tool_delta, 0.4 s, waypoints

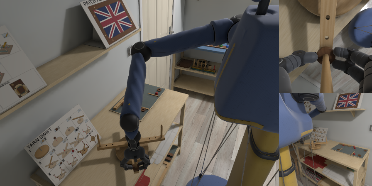R -65 1019 711, 0 100 2, 99 0 15, 31, tips 0 -28 158, 15 25 160, -15 26 160. Base. Camera 1112, -2 58 82, 100 4 0

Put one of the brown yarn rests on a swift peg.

R502500500500500500485t500503499i500496498m500498499 B500500500
